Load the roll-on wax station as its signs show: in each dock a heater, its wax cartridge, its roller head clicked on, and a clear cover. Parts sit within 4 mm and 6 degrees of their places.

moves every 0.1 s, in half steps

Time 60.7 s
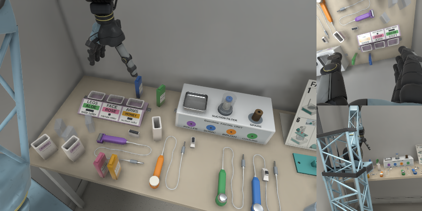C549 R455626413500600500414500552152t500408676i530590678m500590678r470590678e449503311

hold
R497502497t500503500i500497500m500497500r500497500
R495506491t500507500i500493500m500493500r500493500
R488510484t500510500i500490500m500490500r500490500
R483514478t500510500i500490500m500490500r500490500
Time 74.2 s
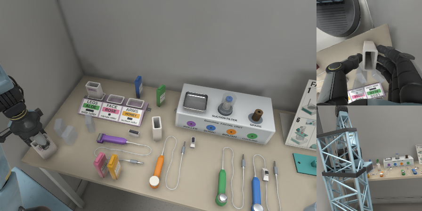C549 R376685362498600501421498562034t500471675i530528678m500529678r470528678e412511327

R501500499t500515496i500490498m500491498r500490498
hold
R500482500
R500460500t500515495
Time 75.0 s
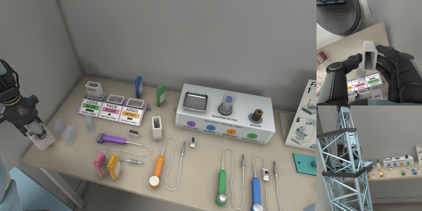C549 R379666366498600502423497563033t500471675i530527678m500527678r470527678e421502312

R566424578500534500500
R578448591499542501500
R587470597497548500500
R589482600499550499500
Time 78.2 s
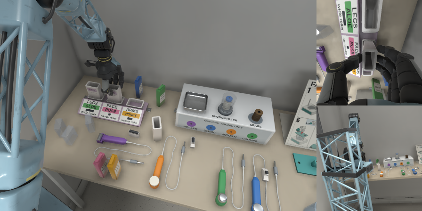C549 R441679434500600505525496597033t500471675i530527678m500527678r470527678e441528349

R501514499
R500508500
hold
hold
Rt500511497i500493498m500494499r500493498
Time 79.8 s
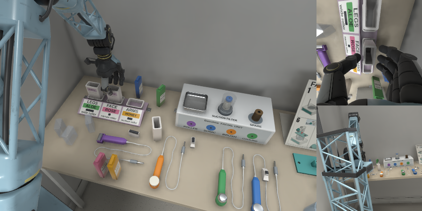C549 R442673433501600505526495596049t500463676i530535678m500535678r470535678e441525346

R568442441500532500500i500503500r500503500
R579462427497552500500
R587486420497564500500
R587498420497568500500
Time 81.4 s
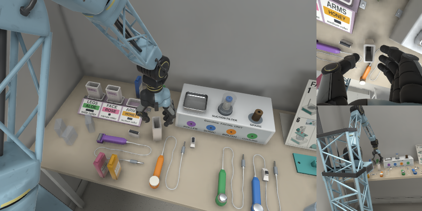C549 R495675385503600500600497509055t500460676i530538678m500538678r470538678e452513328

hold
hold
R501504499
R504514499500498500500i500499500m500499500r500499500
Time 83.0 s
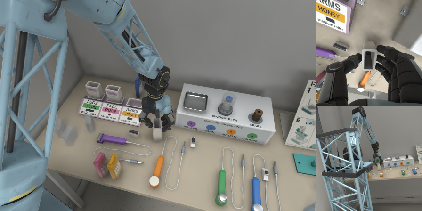C549 R496685385502600500600498510035t500469676i530528678m500528678r470527678e456519334

R500498500t500509497i500498499m500496499r500496499
R499482501t500517495i500496498m500494498r500494498
R497460503t500520494i500493498m500492498r500492498
R488440519500494500500t500518494i500492498m500491497r500491497
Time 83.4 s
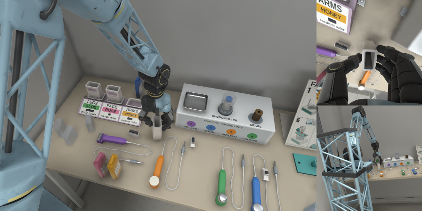C549 R496681385502600500600498510033t500471675i530528678m500527678r470527678e455517332

R473434541500484500500m500490497
R462446559500466500500i500491498r500490497
R458462566500448500500
R456476565500436500500
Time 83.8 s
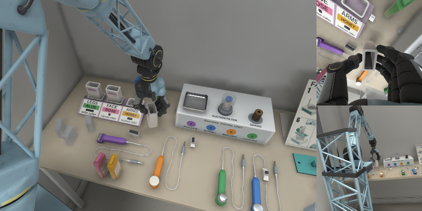C549 R489670395503600501595497531032t500471675i530527678m500527678r470527678e450514329

R456482565500434500500
R456486565500434500500
R458490566501434501500
R458494566501434501500
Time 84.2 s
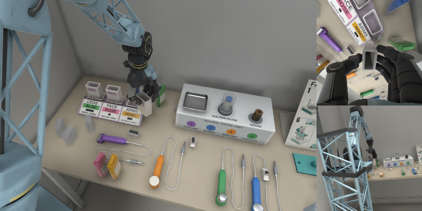C549 R480667409502600502570497571032t500471675i530527678m500527678r470527678e451516332

R458496566501434501500
R458502566500438500500
R458508566500442500500
R462520554501460501500
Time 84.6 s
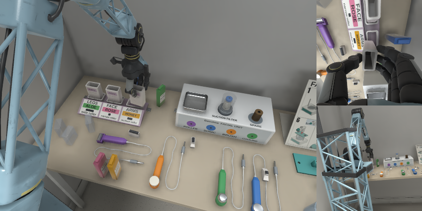C549 R471668423501600502532498595032t500471675i530527678m500527678r470527678e453521338

R471530540
R485526522
hold
hold
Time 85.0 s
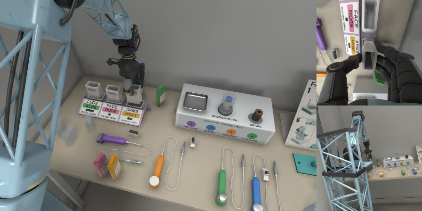C549 R467673429500600502525498597032t500471675i530527678m500527678r470527678e453525343

R503498497500500500500
R500500500
hold
R500500497501500499500
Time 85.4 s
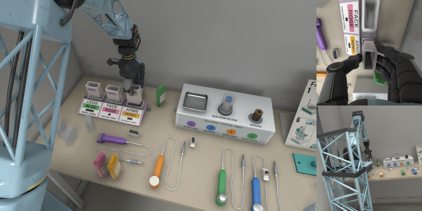C549 R467673428500600502524498597032t500471675i530527678m500527678r470527678e453525343

R502504496
R500508494504498499500
R499510496
R500510497
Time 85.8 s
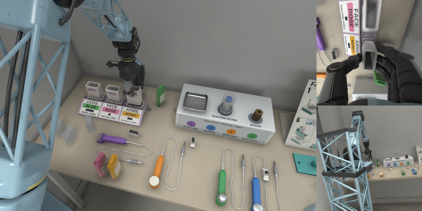C549 R467674427501600504524496597032t500471675i530527678m500527678r470527678e453525343

R500512500
R500516500
R500518497
R501518499
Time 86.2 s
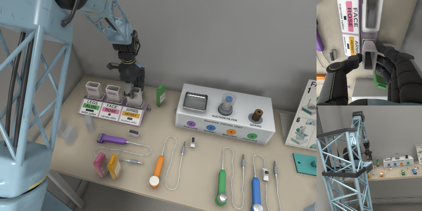C549 R467677427501600504524496597032t500471675i530527678m500527678r470527678e453526344

R500518500
R500514500
R500510500
R500506500
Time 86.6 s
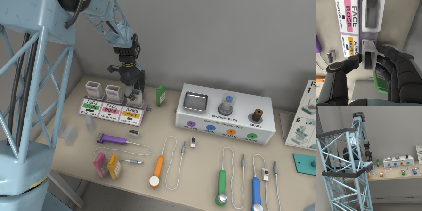C549 R467681428501600504524496597032t500471675i530527678m500527678r470527678e454528346

hold
hold
R500500500t500511497i500494498m500493498r500494498
R500498500t500503500i500499500m500498500r500498500
Rt500499500i500501500m500501500r500501500
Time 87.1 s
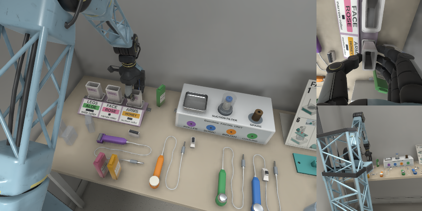C549 R467681428501600504524496597034t500470676i530528678m500527678r470527678e454528346

hold
Rt500499500i500501500m500501500r500501500
Ri500501500m500501500r500501500
Rt500497500i500504500m500504500r500504500
R501498499t500499500i500501500m500502500r500502500
R501478499t500496500i500503500m500504500r500504500
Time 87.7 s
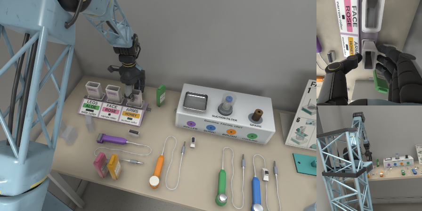C549 R468680428501600504524496597040t500467676i530531678m500531678r470531678e454528346

R506454500t500493500i500506500m500506500r500506500
R522430504500506500500t500490500i500509500m500509500r500509500
R548420510500512500500t500488500i500511500m500511500r500511500
R583430519499528501500t500490500i500509500m500509500r500510500
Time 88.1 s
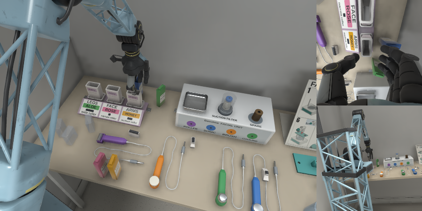C549 R474666429502600504529495596060t500458676i530541678m500541679r470540678e454523340

R608454523497544503500
R619484523496552501500
R611506523497548500500
R581524515500530500500i500501500
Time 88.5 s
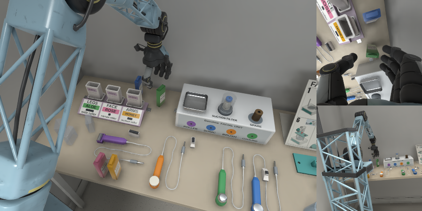C549 R497663433501600502559498581068t500453676i530545678m500545679r470545678e460527343

R549536509500512500500
R520528504
R504512502
hold
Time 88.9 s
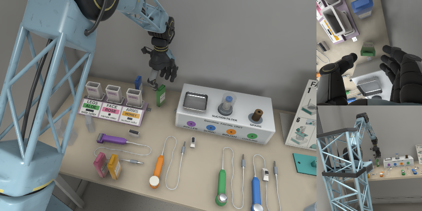C549 R501668434501600501561498579068t500453676i530545678m500545679r470545678e464532346

hold
R500510500
R499520499500498500500t500502500i500498500m500499500r500498500
R499532499t500504500m500498500
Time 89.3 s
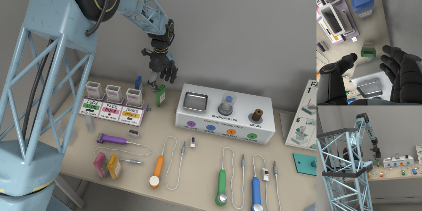C549 R501670434501600501560498580068t500453676i530544678m500544679r470545678e464532347

R500538500t500501500
R500538500m500499500
R500532500t500504499i500497499m500497499r500497499
R500522500t500502500i500498500m500498500r500498500
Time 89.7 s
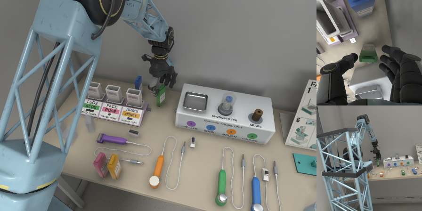C549 R501678434501600501560498580063t500456676i530542678m500542678r470542678e465536350

R500512500t500505500i500495500m500495500r500495500
Rt500507500i500493500m500493500r500493500
R500502497t500510500i500490500m500490500r500490500
Rt500511500i500489500m500489500r500489500
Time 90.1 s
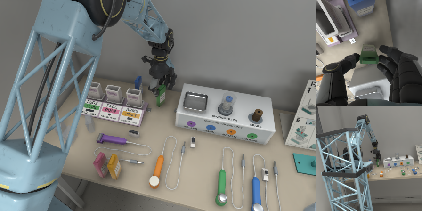C549 R501679434501600502560498580049t500463676i530534678m500535678r470535678e466536350

R500500500t500512500i500488500m500488500r500488500
Rt500503499i500501500m500498499r500500499
Rt500507498i500501499m500494498r500501499
R500498500t500512496i500500499m500491497r500500499
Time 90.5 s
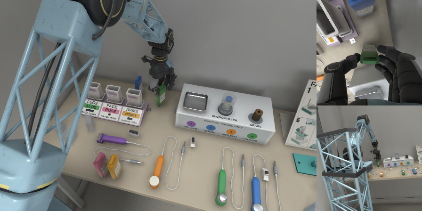C549 R501679434501600502560498580048t500465676i530530678m500536679r470530677e465536350

R500478500m500490497r500497499
R500452500t500513496i500495499m500487497r500495499
R493418501t500512497m500485497
R482396501m500484497r500497500
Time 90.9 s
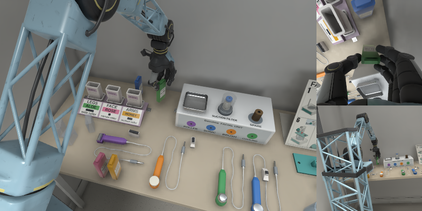C549 R500667434501600502560498580046t500468675i530526677m500538679r470526676e464532347

R462384503500506500500i500498500
R442388505500514500500m500483497
R418406508499528501500
R398428510499542501500
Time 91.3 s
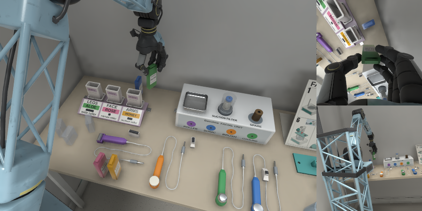C549 R487646435501600502571498570046t500468675i530524677m500538679r470525677e454522339

R381454509499552501500
R372472509499556499500
R372484509500558500500i500499500m500482496r500499500
R371488510500558500500
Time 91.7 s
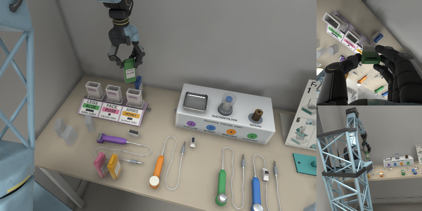C549 R461641437502600502593498537046t500468675i530524677m500538679r470524677e438517337

R371488510499558501500
R369490512499556501500
R371496510500556500500
R374504510500556500500
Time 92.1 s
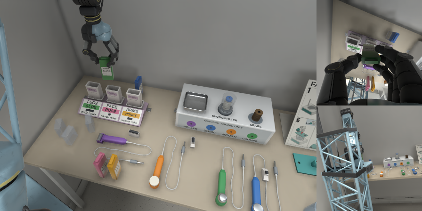C549 R434640439502600500600498498046t500468675i530523677m500538679r470524677e423517337

R381514509500548500500
R396526508500538500500
R429536506500522500500
R462538503
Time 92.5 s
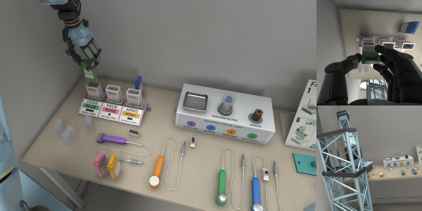C549 R415645441503600500597497475046t500468675i530523677m500538679r470524677e412520340

R487524501
hold
hold
hold
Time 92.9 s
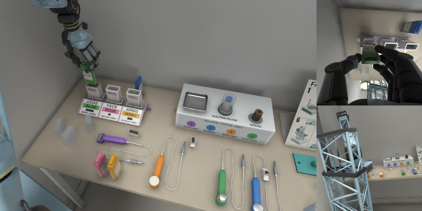C549 R414647441502600500597498475046t500468675i530523677m500538679r470524677e411521341

hold
hold
R500504500500500497500
R500508503499500493500
R498510504498500491500
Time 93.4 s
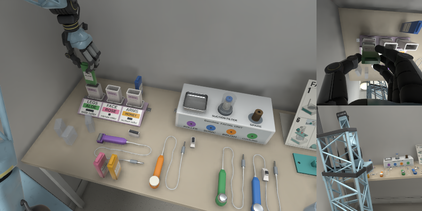C549 R414648441504600499597496475046t500468675i530523677m500538679r470524677e410522341

R500510503
R500512500
R500516497
R499526499499500499500
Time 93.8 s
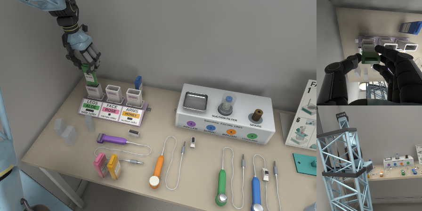C549 R414651442506600499597493475046t500468675i530523677m500538679r470524677e408523343

R500536500
R500548500
R501558499
R500564497
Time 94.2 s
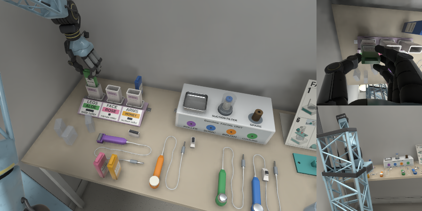C549 R414660441507600498597493475046t500468675i530523677m500538679r470524677e407527347

R500562500
R501550499
R501538499
R501526499
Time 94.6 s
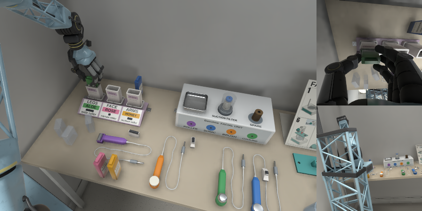C549 R414670441507600498597493475046t500468675i530523677m500538679r470524677e406531351

R501518499t500510498m500481495
hold
hold
hold
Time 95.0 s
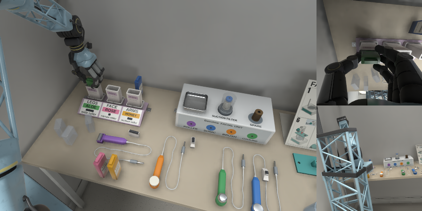C549 R414672441507600498597493475046t500467676i530523677m500537679r470524677e406532352

Ri500501500m500482496
Rt500502502i500514504m500492500r500513504
Rt500479507i500547506m500513504r500547506
R500502500t500458505i500580493m500536503r500581493
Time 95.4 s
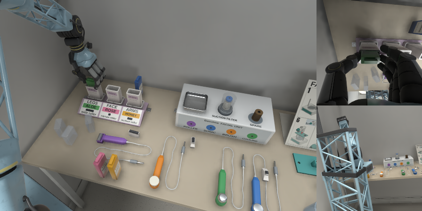C549 R414672441507600498597493475060t500459680i530551683m500542682r470551683e406532352

Rt500449500i500583478m500543501r500584478
Rt500458495m500535496
Rt500473494m500523495
Ri500511491m500513496r500510492
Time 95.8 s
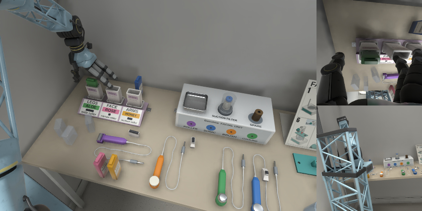C549 R414672441507600498597493475150t500412678i530621661m500585679r470621660e406532352

Rm500508498
R500498500t500497498r500503497
R500488500t500498499
R501476499t500500499m500498500
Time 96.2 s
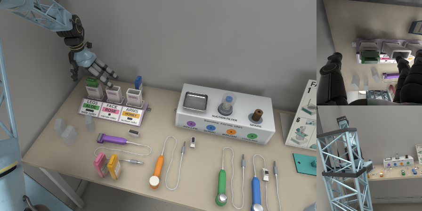C549 R414671442507600498597493475152t500408676i530625657m500591678r470622659e406532351

R504462496t500504500m500494500
R510454491t500508500m500491500
R518452484t500510500m500490500
R527458473t500511500m500490500
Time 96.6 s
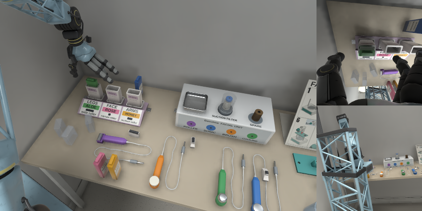C549 R417662439507600498597493475139t500417676i530625657m500579678r470622660e408527347

R537470460501502501500t500509500m500490500
R547482451t500507499m500490499e534464466
R556494446t500506499m500489499
R558504442499502501500t500506500m500489500
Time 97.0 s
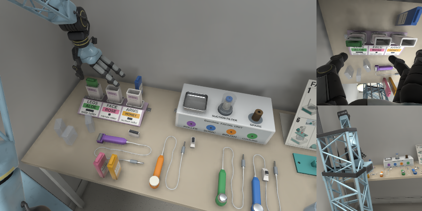C549 R427659429506600499596494474117t500426676i530625657m500566678r470622660e413520340

R558514439t500507500m500489500
R556518440500502503500t500508500m500489500
R558522442500502503500t500509500m500489500
R556524443t500509500m500489500
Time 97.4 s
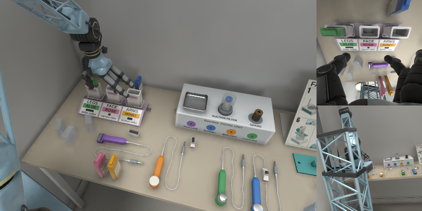C549 R438663417504600499596496473096t500434676i530625657m500553678r470622660e420515335

R556526443500504500500t500509499m500495500
R556528443t500509500m500495500
R555530444499502501500t500509500m500495500
R555532444499502501500t500510500
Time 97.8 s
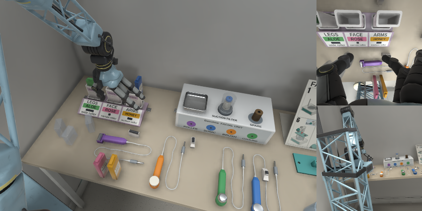C549 R449669405504600499596496471080t500443676i530625657m500547678r470622660e425513333

R553534446t500509500m500497500
R553534443501502501500t500501500m500498500r500503497
R553538446t500504500i500497503m500491499r500501499
R552540447501502501500t500502500i500501500m500500501r500503497
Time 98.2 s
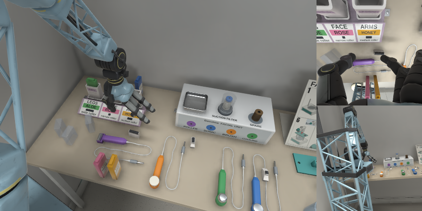C549 R460677394503600500595497470069t500449676i530624658m500541678r470621661e432513332

R546544452499502501500i500499500m500498500
R540544458t500503500i500501499m500504501r500505496
R532544467500502500500m500503500
R524540476
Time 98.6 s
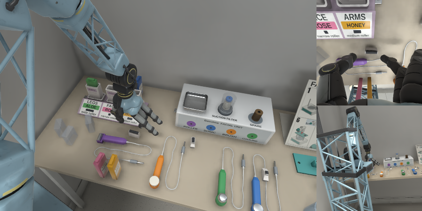C549 R468686386502600499595498469069t500452676i530622659m500544678r470624658e440516335

R513534485r500501499
R505528493
R502516496
R501506499
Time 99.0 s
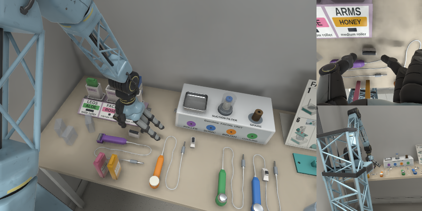C549 R469691384502600499595498469069t500452676i530623659m500545678r470625657e443519338

hold
hold
R500508500500498500500
R503520500t500502500m500498500
R503534500500498500500i500501499m500496500
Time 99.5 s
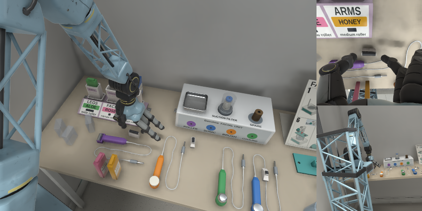C549 R469693385502600499595498469069t500452676i530623659m500545678r470625657e443520340

R501540501t500506499i500499501m500490498r500496503
R500538500t500503500i500502498m500498500r500500499
R500532500i500502498m500497500r500501499
R501524499t500501500m500502501
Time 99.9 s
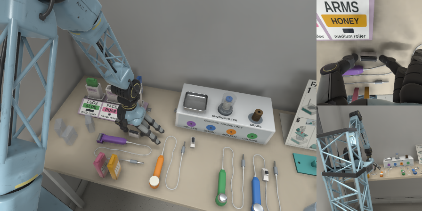C549 R469700385502600499595498470060t500456676i530622659m500540678r470623658e446525345

R500516500t500501500i500503497
hold
hold
Ri500504496
